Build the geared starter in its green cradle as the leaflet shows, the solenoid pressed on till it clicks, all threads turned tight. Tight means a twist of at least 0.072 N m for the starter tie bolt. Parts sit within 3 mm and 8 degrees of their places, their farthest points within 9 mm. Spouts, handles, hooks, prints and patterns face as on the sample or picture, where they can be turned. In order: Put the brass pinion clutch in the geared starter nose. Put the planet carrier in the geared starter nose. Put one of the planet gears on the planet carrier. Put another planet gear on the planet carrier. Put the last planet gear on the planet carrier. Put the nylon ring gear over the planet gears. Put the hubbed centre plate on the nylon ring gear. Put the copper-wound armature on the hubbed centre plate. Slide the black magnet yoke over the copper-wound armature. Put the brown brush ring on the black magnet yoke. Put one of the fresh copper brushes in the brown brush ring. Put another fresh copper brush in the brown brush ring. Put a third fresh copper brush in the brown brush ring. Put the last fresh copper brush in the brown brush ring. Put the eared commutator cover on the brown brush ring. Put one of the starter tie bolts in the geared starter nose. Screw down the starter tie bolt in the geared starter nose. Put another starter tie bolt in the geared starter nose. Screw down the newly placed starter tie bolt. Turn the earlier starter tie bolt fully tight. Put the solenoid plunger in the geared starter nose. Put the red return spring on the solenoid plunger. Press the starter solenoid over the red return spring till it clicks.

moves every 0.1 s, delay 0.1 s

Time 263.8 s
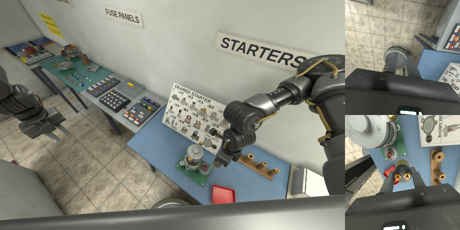C550 R550648305501600500555499583043e594555333 L385621320500600500565500576026e359515277

R479510498500492501500e471501508
R493508500e487501503 Le500500500
R499504500e496500500
hold
hold
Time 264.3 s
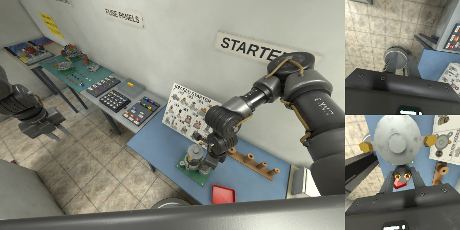C550 R542652304500600500547500588043e586555335 L385621320500600500565500576026e358515277

hold
hold
hold
R501501498
R501504497499500501500
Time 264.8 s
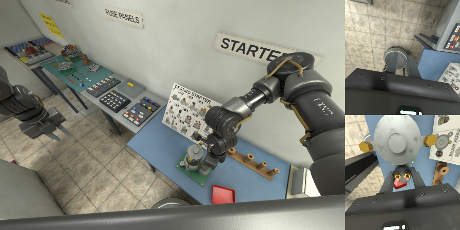C550 R542652304500600500547500588043e586556335 L385621320500600500565500576026e359515277

R501509498
R500512499
R500515499
R499515500
R500512500
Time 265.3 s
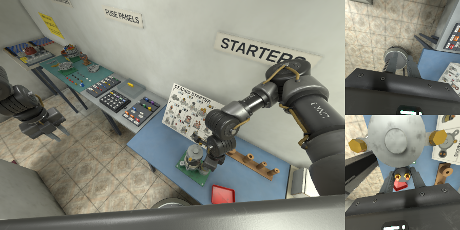C550 R542658304499600499547501588043e588563334 L385621320500600500565500576026e358515277

R500508499
R500506499
R500506500
R500505500
R500504500
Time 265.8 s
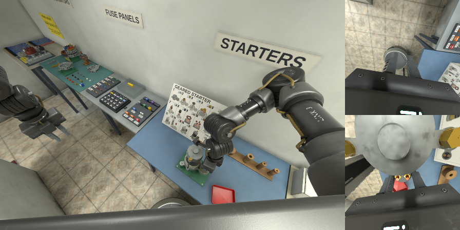C550 R542663304499600499547501588043e588566334 L385621320500600500565500576026e358515277

R500503500
hold
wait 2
R500504500
R500505500
R500506500
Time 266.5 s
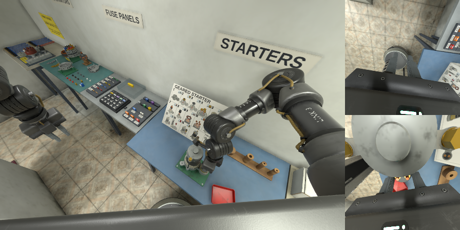C550 R542663304500600500547500588043e588566334 L385621320500600500565500576026e359515277

R500507500
R501508500
R501509500
hold
hold
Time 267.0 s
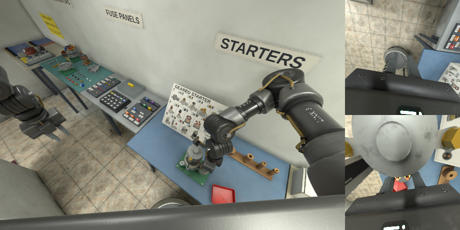C550 R542663304500600500547500588043e589567334 L385621320500600500565500576026e359515278

R500510500
R500511500
R501512500
R500512500500500501500
hold
hold
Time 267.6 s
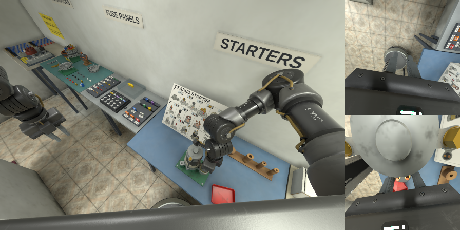C550 R542663305499600501546500589043e589567334 L385621320500600500565500576026e359515278

hold
R500510500
R500507500
R500505500
R500502500
R500500500
R500498500
